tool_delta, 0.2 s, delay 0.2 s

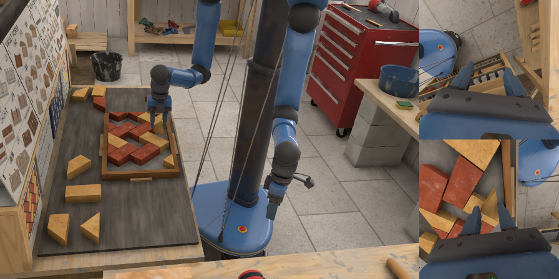R -128 861 1416, -1 100 0, 98 1 19, 38. L 298 880 975, 0 100 0, -37 0 -93, 66. Base. Camera 971, 5 54 84, 100 -10 0

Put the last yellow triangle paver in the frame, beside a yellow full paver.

R490522506499500500483 L500500500 B500500500
